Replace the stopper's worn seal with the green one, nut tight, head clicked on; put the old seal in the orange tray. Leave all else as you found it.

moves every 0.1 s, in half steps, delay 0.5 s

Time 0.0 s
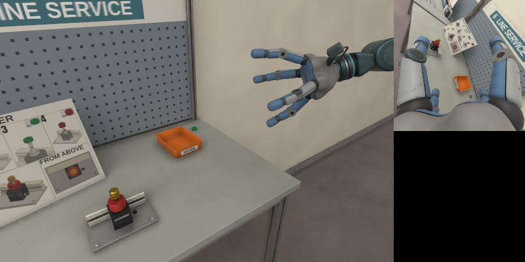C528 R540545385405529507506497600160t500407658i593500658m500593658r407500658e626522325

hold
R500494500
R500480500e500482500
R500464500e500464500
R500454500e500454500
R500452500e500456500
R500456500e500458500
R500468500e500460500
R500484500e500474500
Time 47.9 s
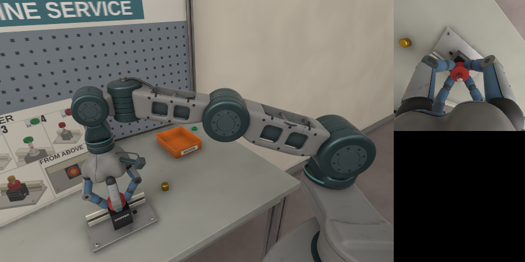C528 R443607360500600500420500440034t500474656i527500656m500527657r474500656e512551364

R500494500500396498500
R500496500500418498500
R500498500500448500500
R502496500500476500500
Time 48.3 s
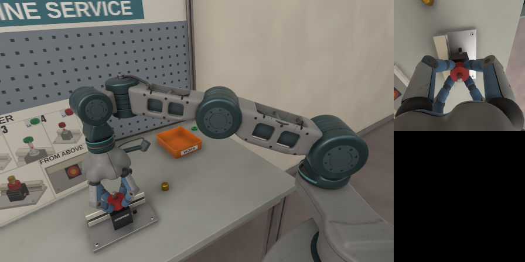C528 R443607360499600500485500401034t500474656i527500656m500527657r474500657e509551367

hold
Rt500525486i462500475m500460473r539500474
Rt500519490i469500482m500467480r532500481
Rt500519491i470500483m500467481
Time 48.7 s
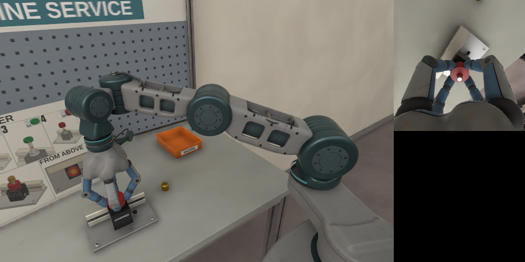C528 R442606360500600500544500410034t500474656i527500656m500527657r474500656e505550368

R500486500
R500468500500500500500
R500450498
R500440500
R515444506
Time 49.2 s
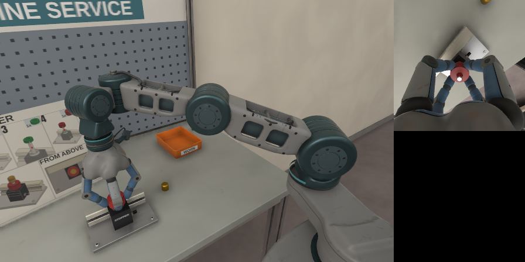C528 R443606360500600500547500412035t500474656i527500656m500527657r473500657e505549368

R538456515
R567472525
R590488534t500522489i466500480m500464478r535500479
R602500540t500525486i462500475m500460473r539500474e600498519
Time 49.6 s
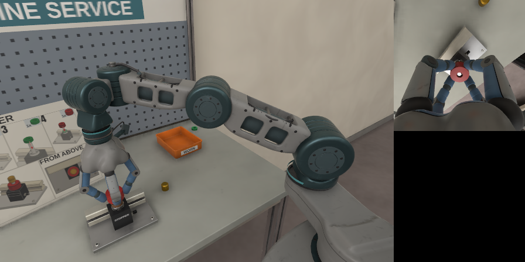C528 R443598360500600500547500412035t500474656i527500656m500527657r473500657e506540367

R605504542t500528484i458500471m500456469r543500470
R606514538m500456468r543500469
R598532535e595526498
R581560531e587554485
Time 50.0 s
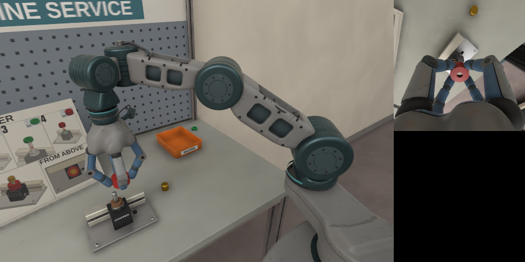C528 R452590363500600500547500412035t500474656i527500656m500527657r473500657e517534370

R558582520t500525487i462500475m500460473r539500474
R529600510t500522489i466500479m500463477r535500478
R510608503t500519491i470500483m500467480r532500481e509602489
R504594501
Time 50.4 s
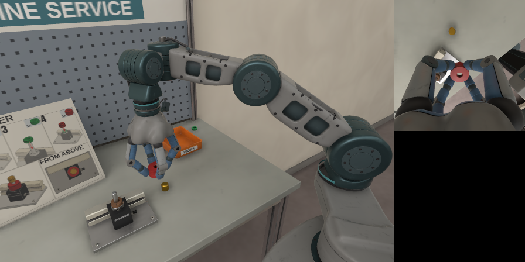C528 R474592372499600500547501412034t500474656i527500656m500527657r474500656e538538372

R502572498t500521489i466500479m500464477r535500478
R500546500t500523488i464500477m500462475r537500476
R500524500t500519491i469500482m500467480r532500481
R500508500
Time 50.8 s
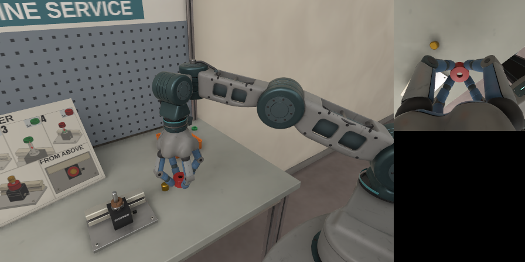C528 R484610376500600500547500412034t500474656i527500656m500527657r473500657e546557369

hold
hold
Rt500517492i472500485m500470483r529500484
Rt500508497i487500495m500486494r514500494
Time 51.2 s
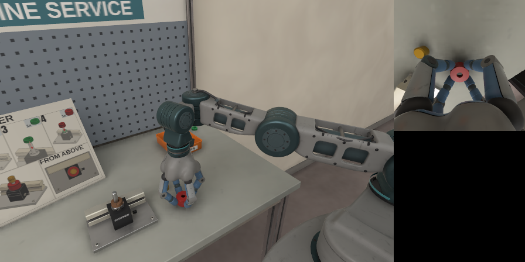C528 R485624376500600500547500412034t500474656i527500656m500527657r473500657e546568369

Rt500499500i501500500m500501500r499500500
Rt500497500i503500500m500503500r497500500
Rt500496500i504500500m500504500r496500500
Rt500494500i506500500m500505500r494500500
Rt500494500i506500500m500505500r494500500
Rt500496501i504500501
Rt500498501
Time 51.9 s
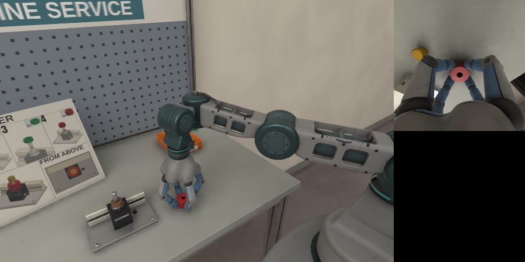C528 R485624376500600500547500412038t500472656i528500657m500529657r472500657e546568369

R500490502500502500500
R500474502500506500500
R500448500500512500500
R498424498500518500500
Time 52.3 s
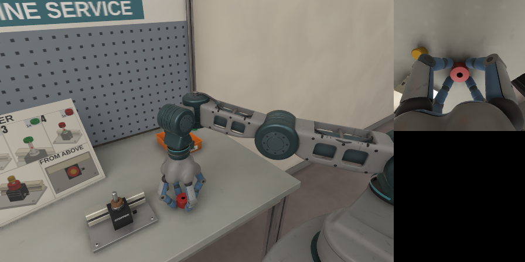C528 R485624376500600500547500412049t500466656i534500657m500534657r466500657e546568369

R490408497500526500500
R479404493500530500500
R460412485500532500500
R441424476500534500500
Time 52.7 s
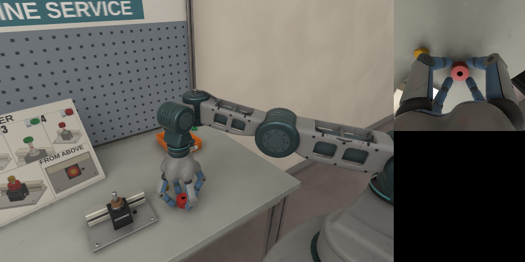C528 R485621376500600500544500410052t500465657i536500657m500536657r464500657e546563369

R421446470500534498500
R410468466500532500500
R402486463502528500500
R402494463502526500500
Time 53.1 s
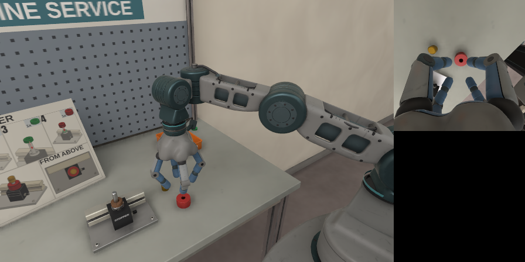C528 R481601375500600500526500403052t500465657i536500658m500536657r464500657e544543369

R404502463502526502500
R412508466502524502500
R435522475502516502500
R462538485502508502500
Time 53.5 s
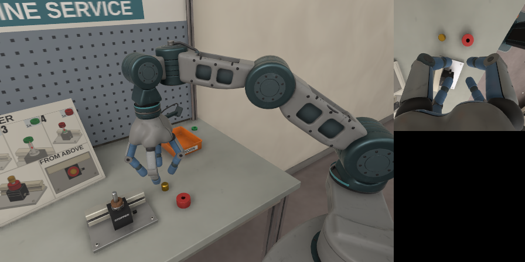C528 R465592368501600499502499400052t500465657i536500658m500536657r464500657e530534368

R484552496
R498556500
R500552500
R500544500
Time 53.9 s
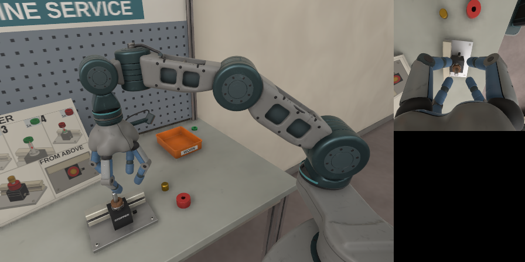C528 R446592361501600499484500401052t500465657i536500657m500536657r464500657e514536364

R500528500
hold
hold
Rt500502500i498500500m500499500r501500500
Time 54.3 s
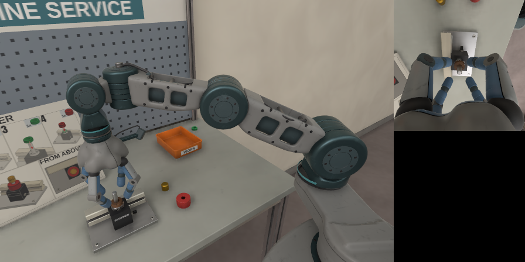C528 R443603359500600500481500402052t500465657i536500657m500536657r464500657e512548364

Rt500512500i488500500m500489500r511500500
Ri488500500
Rt500512500i488500500m500489500r511500500
Rt500512500i487500500m500489500r511500500
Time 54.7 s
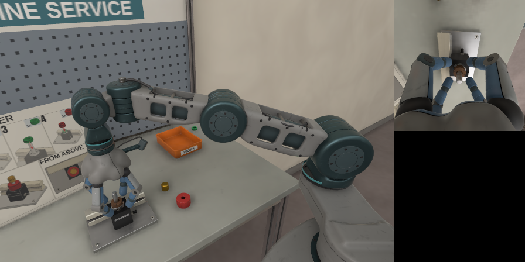C528 R443608360500600500482500402052t500465657i536500657m500536657r464500657e512552364

Rt500505500i495500500m500489500r511500500
Rt500501499i498500499m500498500r504500500
R500502500t500504497i493500496m500495496r504500497
Rt500508495i487500493m500490493r508500494
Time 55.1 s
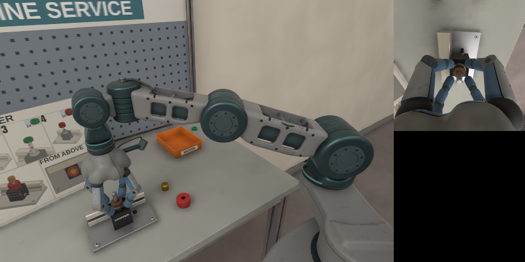C528 R443608360500600500482500402033t500475657i526500658m500527657r473500657e512552364

Ri488500494
Rt500506497i490500495m500491496
Ri491500496r507500497e507496493
Re510496487
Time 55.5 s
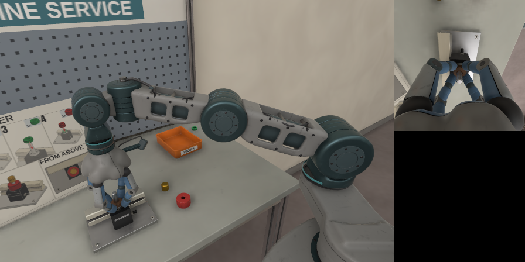C528 R443608360500600500482500402025t500479658i522500658m500523659r478500659e512552364

Re510496483
Re511496477
Re514490472
Re510496485
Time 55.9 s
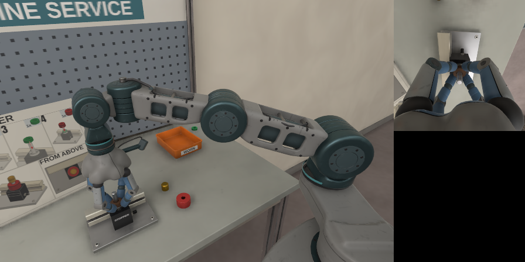C528 R443608360500600500482500402024t500480657i521500657m500522657r478500656e512552364

R498500500
Re511492477
Re514482474
Re516472472
Re516468472
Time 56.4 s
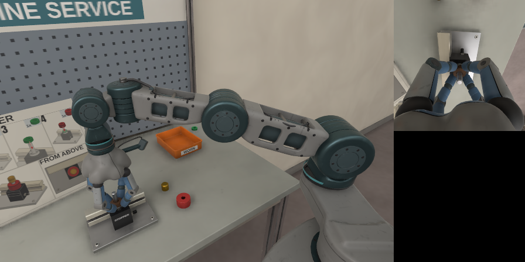C528 R443608360500600500482500402024t500480657i521500657m500523657r478500657e513552364

Re516464470
Re516378468
Re505308460
Rt500508497i489500495r508500497e498348467
R506494503t500509497i486500494m500491496e499400474
R502476500t500510496i485500493m500489495r510500496
